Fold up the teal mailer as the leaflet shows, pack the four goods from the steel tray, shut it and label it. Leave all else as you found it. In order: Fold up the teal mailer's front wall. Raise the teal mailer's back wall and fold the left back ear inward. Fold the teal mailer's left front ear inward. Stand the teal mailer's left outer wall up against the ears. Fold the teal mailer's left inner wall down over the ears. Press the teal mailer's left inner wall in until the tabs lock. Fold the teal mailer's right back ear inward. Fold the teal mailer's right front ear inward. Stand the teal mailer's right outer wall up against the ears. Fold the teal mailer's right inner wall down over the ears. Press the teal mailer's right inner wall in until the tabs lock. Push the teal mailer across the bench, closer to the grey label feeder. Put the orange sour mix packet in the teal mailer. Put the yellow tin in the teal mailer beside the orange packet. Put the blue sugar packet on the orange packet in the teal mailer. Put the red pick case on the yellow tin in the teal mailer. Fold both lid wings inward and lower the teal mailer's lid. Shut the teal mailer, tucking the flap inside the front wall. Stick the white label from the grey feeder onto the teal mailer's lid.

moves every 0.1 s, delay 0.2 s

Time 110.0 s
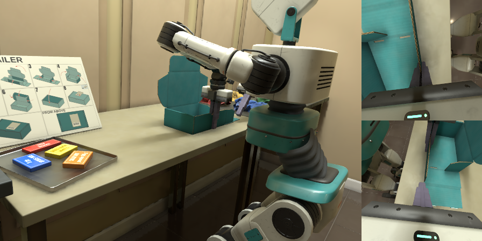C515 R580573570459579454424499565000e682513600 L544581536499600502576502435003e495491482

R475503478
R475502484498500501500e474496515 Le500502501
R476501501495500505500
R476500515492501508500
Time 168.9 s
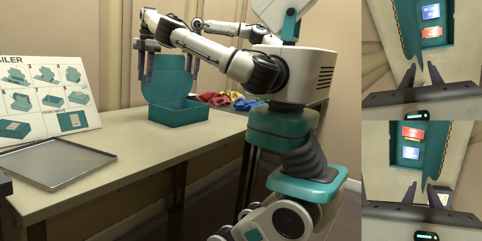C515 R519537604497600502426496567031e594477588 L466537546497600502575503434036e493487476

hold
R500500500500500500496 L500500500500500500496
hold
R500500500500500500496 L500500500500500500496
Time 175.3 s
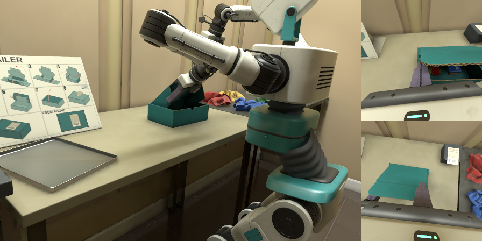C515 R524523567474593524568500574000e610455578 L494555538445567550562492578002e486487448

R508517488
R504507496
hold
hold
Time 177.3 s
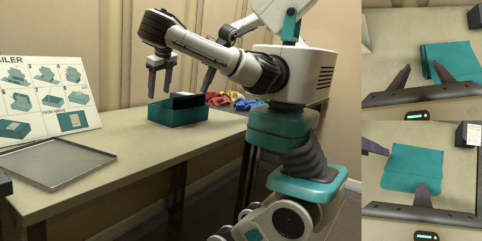C515 R532549550474594524568500574000e604455574 L484549541502595531563474573100e486489448

R501516497 L511505527498501488500
R500505498 L503502509
L500499500
hold
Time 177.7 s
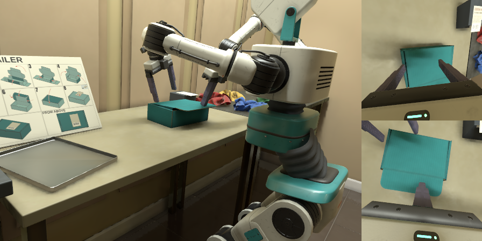C515 R533559548474594523568500574000e600457573 L490552556526593527557462573114e487494464

hold
hold
R499500501
hold
hold
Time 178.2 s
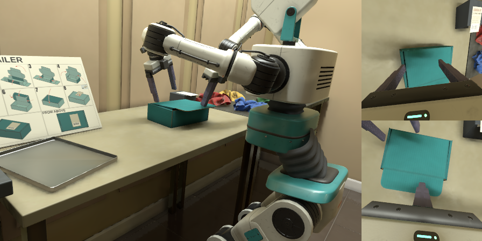C515 R533559548474594523567500574000e600457573 L490552556526593528557462573114e487494463

hold
L499509500500502500500
R500502500500501500500 L498517500500504500500
R504511492500502500500 L498518500
R507521484500503500500 L499513500
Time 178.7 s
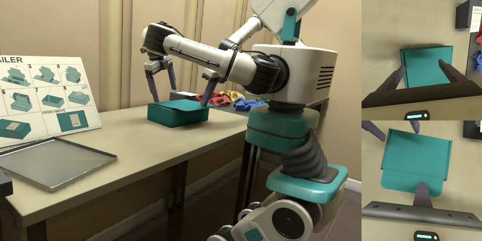C515 R532559548474594523568500574000e600457573 L490555556526593527558463572114e486496464

R506524486 L500512499
R503525494499501499500 L500515499
R502527497
R502527498
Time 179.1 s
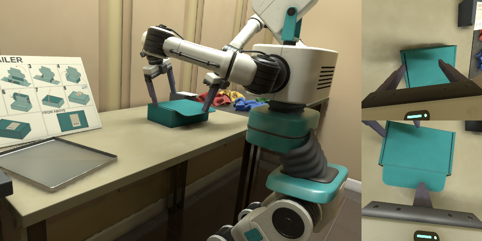C515 R534566544474593525570500571000e594458568 L489557556525593527560463571113e486496464

R501526499
R500524501
R496519506 L499514499
R492511510e496507504
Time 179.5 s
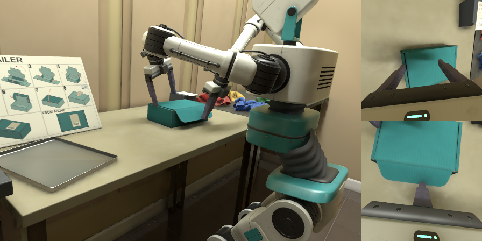C515 R534574544474593525570501571000e589461567 L489557556524593526560464572113e486496464

R490498512499500498500e503502506
R488483515
R488470510
R490465507
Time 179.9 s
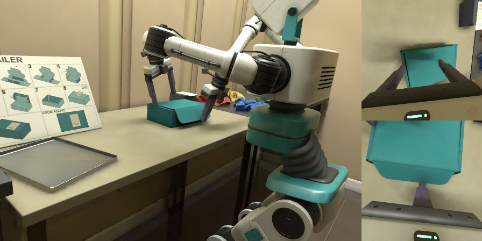C515 R532575547476594525570500571000e591462569 L489557555524594526560465572113e487496464

R493478505
R494492503
hold
R496499502
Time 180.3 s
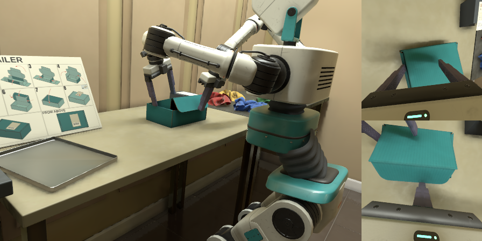C515 R530564549476594524570500571000e595459571 L489557556524594526560465572113e486496464

R496499502
R495496506498497499500 L501515501501498496500
R492492510496494496500 L500515502501495496500
R488491513492496493500 L500516501
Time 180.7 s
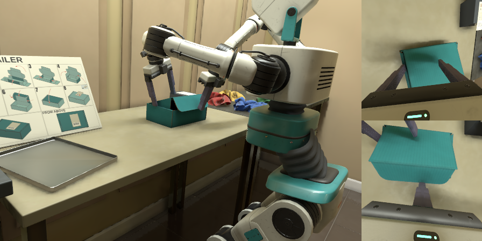C515 R530563549477594523569500572000e596460573 L489557556523594526559465573113e486496464

R485492513490498490500
R483495515489499489500 L501516500501499497500
R483499516490500490500 L501516500501500497500
R488501512493500494500
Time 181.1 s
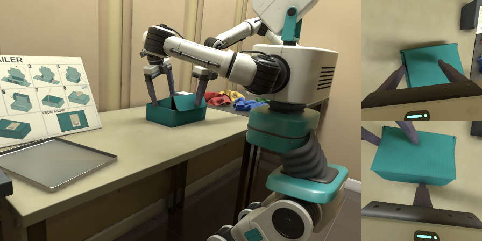C515 R525560554490599509566500575000e594468581 L488557556522594527557465575113e486496464

hold
L501516500501500497500
hold
hold
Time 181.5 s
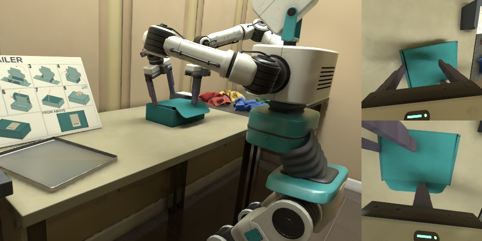C515 R523560556496600503566500575000e592473582 L488557556522594527557465575113e487496464

R504501492504496509500 L500516500501498497500
R512502479507492518500 L499516500502496496500
R514506469507493523500 L499517500502496496500
R509512466505495524500 L498517500501496496500
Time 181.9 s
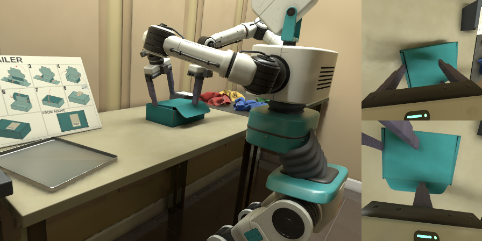C515 R526560552482598507561505579000e597467583 L488557556521594528555465576113e486496464

R506517469503495521500e502470465 L499518500501496496500
R503522478502495517500e490482466 L499518500
R500525484502496514500e480508491
R496524488501496513500e476531517
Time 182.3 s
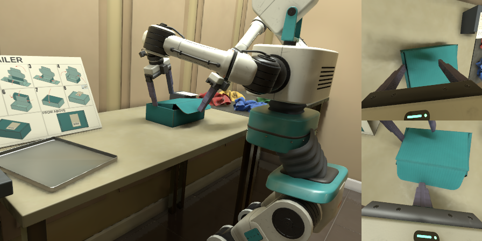C515 R529567539451587511551519584000e599455570 L488557556521593529552464578113e486496463

R485518498500497510500e481537526
R477512509500499506500e490527520
R479501514499500501500e502506508
R485490513497500497500e512487499
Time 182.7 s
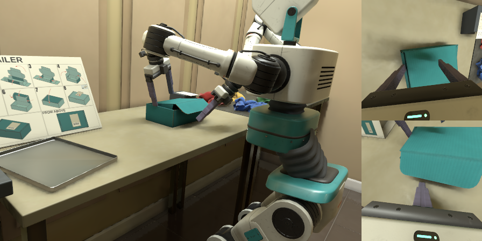C515 R525575538438578509544525586000e591468578 L488557557521594528552465578113e486496464

R489482510495500494500e518477493
R490479509494500492500e519480495
R490477508492500491500e518489503
R491480506492500491500e514497509
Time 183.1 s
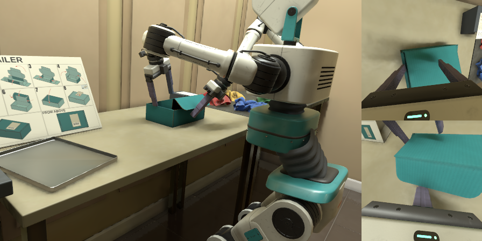C515 R520568541445583504546527585000e598461576 L488557557521593529552464578113e486496464

R494488504495500494500e507501507
Re502501503
hold
hold
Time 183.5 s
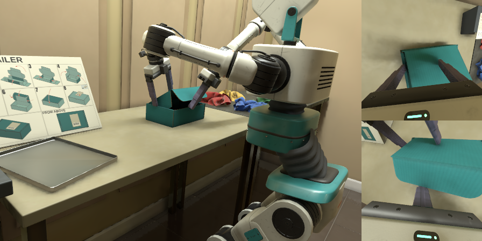C515 R518562543452588498549528583000e601460579 L488557557521594529552465578113e486496463

R495501503491500491500e499529528 L498516499503497494500
R494500505483500481500e495551543 L497515499505494491500
R492499508480499479500 L497516500504495492500
R489498507483499481500 L498517499502497494500
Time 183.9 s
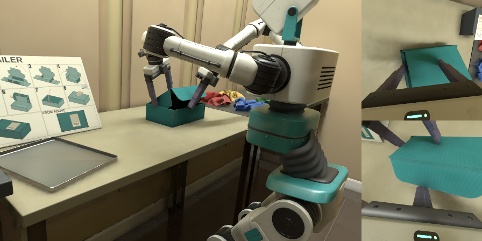C515 R517562544465593487553531579000e600471588 L487557557523592532548460578113e486497461

R487499508489499488500 L499518499501499496500
R487501508495500495500 L500519499500500498500
R489500507500500501500 L502521498498503502500
R492499505503500504500 L504523498495506505500
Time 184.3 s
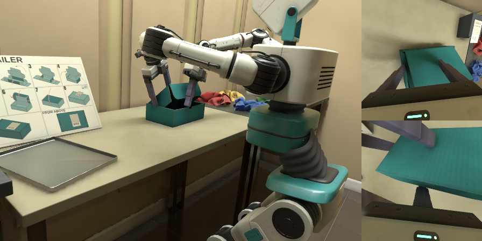C515 R514561546483595472559532574000e594482591 L487556557525591534545458579113e485497461

R495497503504500506500 L506524498493508507500
R497496502504500506500 L507525498492509509500
R499497500504500506500 L507525498492507509500
R501497499504500506500 L506525499492506508500
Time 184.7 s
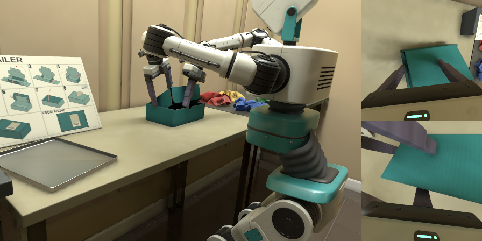C515 R512561547478595476556532576000e595481591 L488558556519594527554467578112e487495465

R501499499503500504500 L505523499494504504500
R499501500
L503518499500501498500
hold
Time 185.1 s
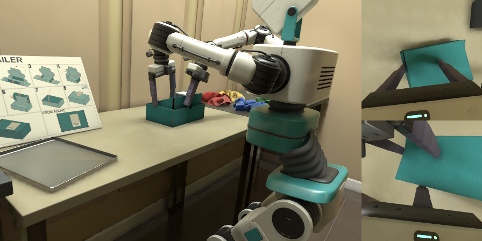C515 R513561546472594480554532577000e597478591 L489560557512598517560479577113e489493470

R499500501
R504499499504500504500 L503518501498501500500
R510497497509500507500 L503519502494502503500
R521493498512500507500 L503519502493502504500
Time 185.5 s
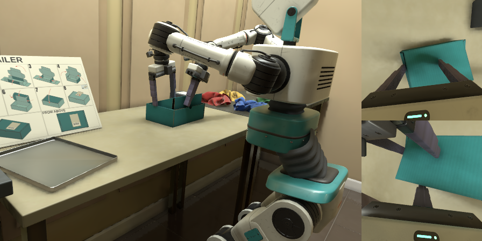C515 R514560546470594482554532578000e599476591 L489560557510598515561482577113e490492472

R528490501514500506500 L503517502494502504500
R524490513515496503500e519470484 L502515502495501504500
R517492526516491499500 L501514503496501503500
R515492538519486497500 L501512503496501502500
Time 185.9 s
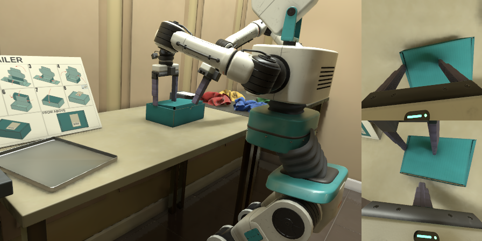C515 R524556548461592500549521585000e607462585 L489562557501600502564498577113e494491481

R517490546522482496531 L501511503496501503500
R517490551524480496500 L500510501496500502500
R516493552524480496500 L499509500497500501460
R512499553524481496500 L498495498500499499460
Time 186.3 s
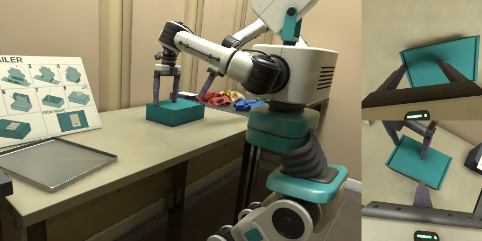C515 R531551567461590520525489596000e616458586 L489562557498600497564503577113e497491485

R507503554524481496500e516513518 L496479493502498498460
R505505553525480497500e516528529 L490470482502496499460
R504507553525481497500e519535532 L487474474500495500460e492482473
R502508553524481497500e522539531 L490485480499496500460
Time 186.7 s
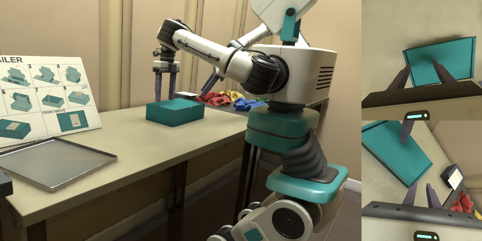C515 R534552591455580539496454589031e625464595 L487555554500600500562500578073e495487479

R502509554524481497500e528544529 L496495492499498500460
R503509555524481498500e533546524 L500501499499500500460
R503508553524481498500e536546518 L500501501500500500465
R502506546522483498500e534541512
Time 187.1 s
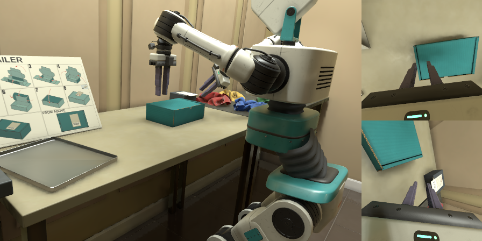C515 R535556614444565551471427562031e636483607 L485551548500600500559500580033e494484474

R502505537518486498500e527534506
R501503522510492499500e518521503
Re506507501
R500499500501500500500
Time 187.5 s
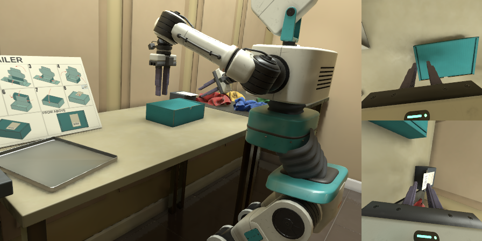C515 R535558630435553554459415534031e648497611 L485551548500600500559500581033e494484474

hold
hold
hold
hold
hold
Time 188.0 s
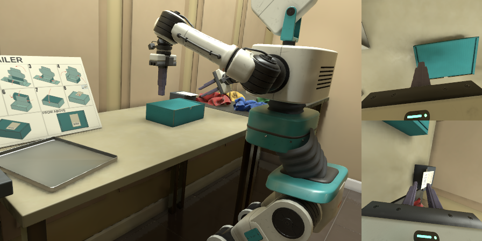C515 R535558630435553554460415534031e648497611 L485551548500600500559500581000e494484474

R500501499
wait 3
R492507506e494510503
R484512512500501500500e484512504
R482510514e482506503 L500501500
R484502513
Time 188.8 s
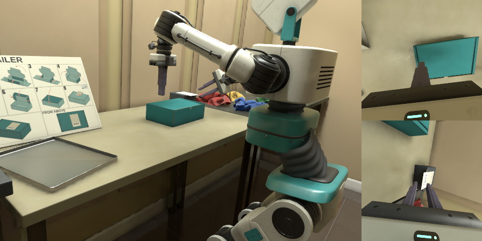C515 R533560632435553554459415534031e645500612 L485551548500600500559500581000e494484474

R488499511
R491500508
R495500504
R499500501
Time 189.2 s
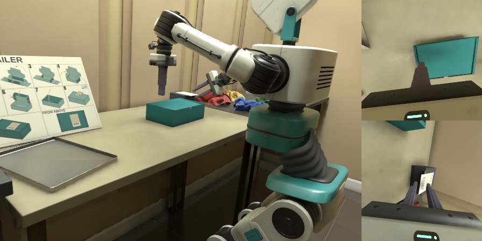C515 R526561637435553555460415534031e639500612 L485551548500600500559500581000e494484474

hold
R501500500500500500469
R500500500
hold
hold
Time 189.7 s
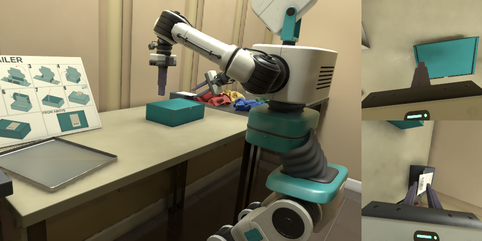C515 R526561638435553555460415534031e639500612 L485551548500600500559500581000e494484474

hold
hold
R502506498
R501499499
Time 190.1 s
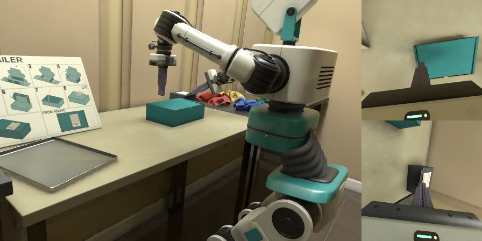C515 R525560638434551555461414533000e639500612 L485551548500600500559500581000e494484474

R499489501
R496474504
R493466507e499481496
R492464507e497479495
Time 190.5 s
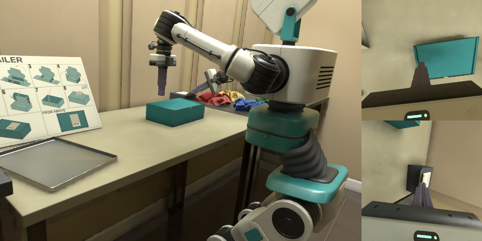C515 R525556638435552555460415534000e640497612 L485551548500600500559500581000e494484474

R493465506
R495470505
R497478504
R498488502
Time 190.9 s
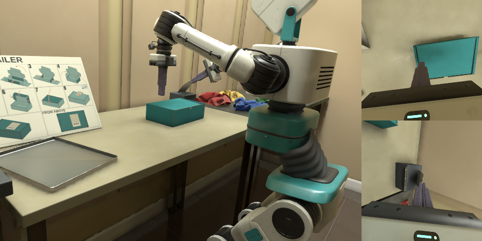C515 R521541641435553555460415534000e639490610 L485551548500600500559500581000e494484474

hold
hold
hold
hold
